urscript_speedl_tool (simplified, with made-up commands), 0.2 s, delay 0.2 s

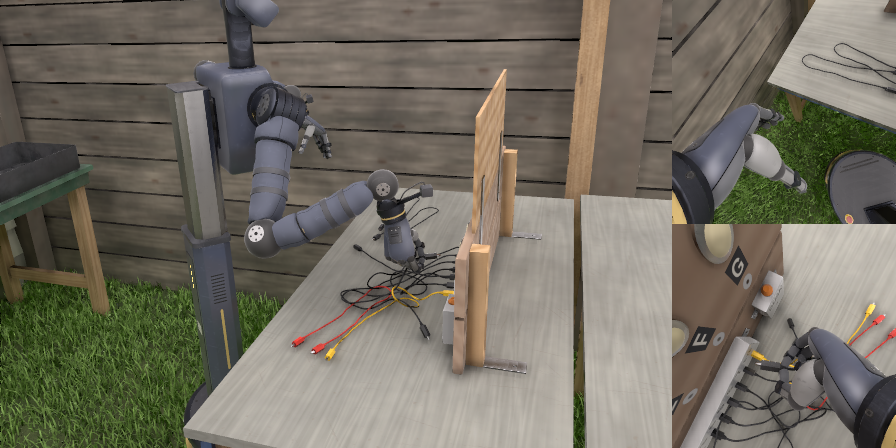R 177 676 1380, 52 71 48, -18 64 -75, 0, tips 17 35 106, 19 50 107, 7 44 65, -10 43 57, -22 41 52. L -106 636 2230, -10 90 -42, -82 -31 -49, 96, tips 15 12 123, 21 -106 124, 4 -106 125, -13 -107 122, -28 -104 102. Base. Camera 828, -2 38 92, 100 5 0

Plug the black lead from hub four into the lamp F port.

right: speedl(in_tool([0.057, -0.004, 0.030, -0.12, 0.05, 0.02]), a=5)
right: rq_move(255)
right: set_thumb([-0.005, -0.034, 0.020])
right: set_index([-0.005, 0.030, 0.020])
right: set_middle([0.000, 0.005, -0.011])
right: set_ring([0.000, -0.001, -0.007])
right: set_little([0.000, 0.000, 0.000])
left: speedl(in_tool([0.000, 0.000, 0.000, 0.00, 0.00, 0.00]), a=5)
left: rq_move(0)
left: set_thumb([0.000, 0.000, 0.000])
left: set_index([0.000, 0.000, 0.000])
left: set_middle([0.000, 0.000, 0.000])
left: set_ring([0.000, 0.000, 0.000])
left: set_little([0.000, 0.000, 0.000])
set_base([0.000, 0.000, 0.00])
